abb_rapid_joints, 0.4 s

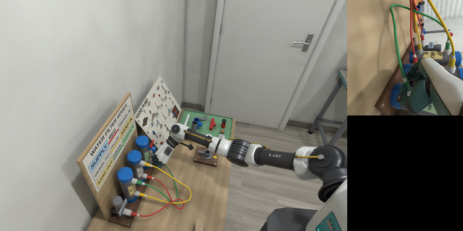R joints 42 34 46 76 -71 -130, 607 -443 53, 66 -7 -75, 11 99 0, 2, tips 21 35 105, 18 58 108, 7 45 63, -10 43 55, -22 42 51. Torso joints 341. Base. Camera 437 224 1001, 8 -74 -67, -100 -10 -1
MoveAbsJ [41.8,34.0,46.5,75.8,-70.8,-129.5], vmax, fine, tool0;
g_MoveTo 1.8;
Set_thumb [20.5,35.1,104.6];
Set_index [18.4,58.5,107.7];
Set_middle [6.7,45.3,62.5];
Set_ring [-10.0,42.9,55.4];
Set_little [-22.0,42.2,50.5];
Set_torso [341.1];
Set_base [0.0,0.0,0.0];

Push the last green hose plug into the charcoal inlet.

MoveAbsJ [45.1,33.2,42.1,74.8,-70.6,-131.7], vmax, fine, tool0;
g_MoveTo 0.5;
Set_thumb [19.7,52.1,95.7];
Set_index [22.1,40.0,95.7];
Set_middle [6.7,44.9,62.7];
Set_ring [-10.1,43.1,55.1];
Set_little [-21.4,41.4,51.2];
Set_base [0.2,0.0,0.0];
